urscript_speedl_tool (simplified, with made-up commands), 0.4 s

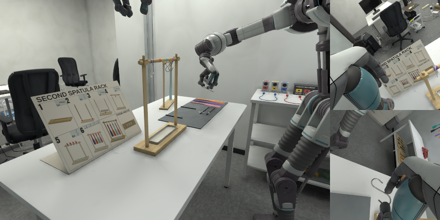R 227 214 1084, -36 92 -14, 49 7 -87, 10, tips 24 35 133, 27 78 136, 9 54 82. L -84 -113 608, 2 100 -1, 86 -2 -51, 38, tips 21 -29 153, 29 -87 154, 6 -87 154. Base. Camera 420, 0 30 95, 100 1 0

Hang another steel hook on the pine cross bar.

right: speedl(in_tool([-0.188, 0.099, -0.075, -0.16, -0.42, -0.47]), a=5)
right: rq_move(255)
right: set_thumb([0.000, 0.000, 0.000])
right: set_index([0.000, 0.000, 0.000])
right: set_middle([0.000, 0.000, 0.000])
left: speedl(in_tool([0.000, 0.000, 0.000, 0.00, 0.00, 0.00]), a=5)
left: rq_move(172)
left: set_thumb([0.000, 0.000, 0.000])
left: set_index([0.000, 0.000, 0.000])
left: set_middle([0.000, 0.000, 0.000])
set_base([0.000, 0.000, 0.000])
